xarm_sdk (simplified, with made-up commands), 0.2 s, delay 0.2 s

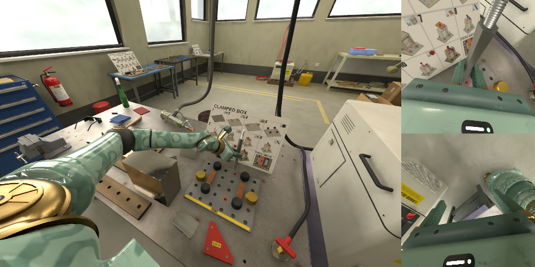R 267 -480 252, -1 0 -100, -91 42 1, 110. L 625 146 148, 63 -53 -57, -64 -77 0, 19. Base. Head 33 37. Camera 151 48 607, 67 44 -60, 55 -84 0
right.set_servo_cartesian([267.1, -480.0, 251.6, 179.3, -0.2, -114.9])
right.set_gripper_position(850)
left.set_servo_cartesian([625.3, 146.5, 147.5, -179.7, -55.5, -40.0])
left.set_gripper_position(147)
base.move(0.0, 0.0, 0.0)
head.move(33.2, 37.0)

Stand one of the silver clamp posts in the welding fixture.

right.set_servo_cartesian([266.6, -480.0, 251.7, 179.4, -0.2, -114.9])
left.set_servo_cartesian([617.3, 141.0, 142.8, -179.7, -55.6, -40.0])
left.set_gripper_position(73)
